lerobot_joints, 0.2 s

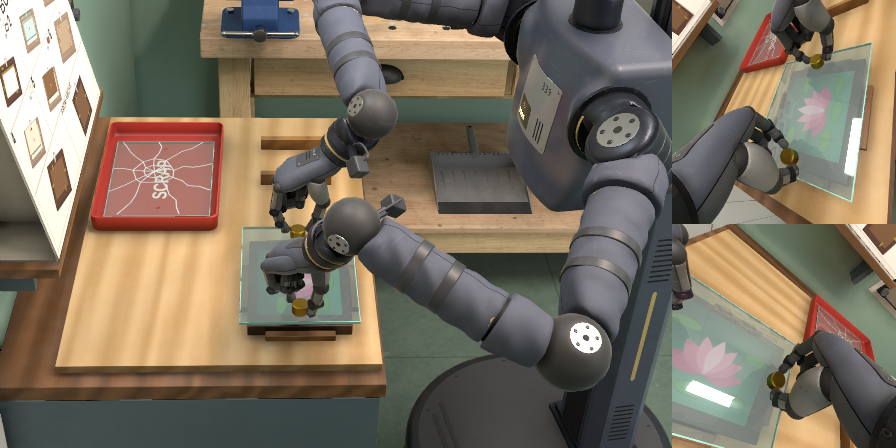R joints 101 6 -102 101 -117 89 -70, 507 54 69, 0 0 -100, 98 -22 0, 13, tips 14 27 124, 16 65 125, 7 44 64, -9 40 57, -22 40 52. L joints 55 55 -43 103 86 -75 -18, 532 231 68, 0 1 -100, -56 83 1, 13, tips 15 -27 124, 15 -67 125, 6 -44 64, -10 -40 58, -22 -40 52. Torso joints 586. Base. Camera 754 1415 1092, -18 -79 -59, -98 20 3
{"right_j1.pos": 101.1, "right_j2.pos": 6.3, "right_j3.pos": -101.8, "right_j4.pos": 100.9, "right_j5.pos": -116.5, "right_j6.pos": 89.2, "right_j7.pos": -70.5, "right_grip.pos": 13, "right_thumb_x.pos": 14.3, "right_thumb_y.pos": 27.0, "right_thumb_z.pos": 123.6, "right_index_x.pos": 16.0, "right_index_y.pos": 65.2, "right_index_z.pos": 124.8, "right_middle_x.pos": 6.6, "right_middle_y.pos": 43.8, "right_middle_z.pos": 64.0, "right_ring_x.pos": -9.0, "right_ring_y.pos": 40.1, "right_ring_z.pos": 57.4, "right_little_x.pos": -21.8, "right_little_y.pos": 40.1, "right_little_z.pos": 52.1, "left_j1.pos": 55.1, "left_j2.pos": 55.0, "left_j3.pos": -43.4, "left_j4.pos": 103.2, "left_j5.pos": 85.5, "left_j6.pos": -75.1, "left_j7.pos": -18.3, "left_grip.pos": 14, "left_thumb_x.pos": 15.3, "left_thumb_y.pos": -27.4, "left_thumb_z.pos": 123.9, "left_index_x.pos": 15.3, "left_index_y.pos": -67.2, "left_index_z.pos": 124.8, "left_middle_x.pos": 6.3, "left_middle_y.pos": -43.6, "left_middle_z.pos": 64.5, "left_ring_x.pos": -9.5, "left_ring_y.pos": -40.5, "left_ring_z.pos": 57.8, "left_little_x.pos": -21.7, "left_little_y.pos": -40.3, "left_little_z.pos": 52.1, "t1.pos": 586.2, "forward.pos": 0.0, "left.pos": 0.0, "turn_left.pos": 0.0}

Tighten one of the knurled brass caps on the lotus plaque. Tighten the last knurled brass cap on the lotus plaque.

{"right_j1.pos": 101.0, "right_j2.pos": 14.5, "right_j3.pos": -102.3, "right_j4.pos": 106.2, "right_j5.pos": -119.7, "right_j6.pos": 71.9, "right_j7.pos": -94.4, "right_grip.pos": 15, "right_thumb_x.pos": 14.2, "right_thumb_y.pos": 25.7, "right_thumb_z.pos": 124.0, "right_index_x.pos": 15.0, "right_index_y.pos": 66.2, "right_index_z.pos": 124.8, "right_middle_x.pos": 6.6, "right_middle_y.pos": 43.8, "right_middle_z.pos": 67.0, "right_ring_x.pos": -9.0, "right_ring_y.pos": 40.1, "right_ring_z.pos": 59.4, "right_little_x.pos": -20.8, "right_little_y.pos": 40.1, "right_little_z.pos": 54.1, "left_j1.pos": 48.5, "left_j2.pos": 53.5, "left_j3.pos": -37.3, "left_j4.pos": 113.2, "left_j5.pos": 64.4, "left_j6.pos": -78.6, "left_j7.pos": 14.4, "left_grip.pos": 15, "left_thumb_x.pos": 15.3, "left_thumb_y.pos": -25.8, "left_thumb_z.pos": 123.9, "left_index_x.pos": 15.3, "left_index_y.pos": -68.2, "left_index_z.pos": 124.8, "left_middle_x.pos": 6.3, "left_middle_y.pos": -43.6, "left_middle_z.pos": 70.5, "left_ring_x.pos": -10.5, "left_ring_y.pos": -41.5, "left_ring_z.pos": 61.8, "left_little_x.pos": -20.9, "left_little_y.pos": -39.4, "left_little_z.pos": 54.9, "t1.pos": 587.1, "forward.pos": 0.0, "left.pos": 0.0, "turn_left.pos": 0.0}
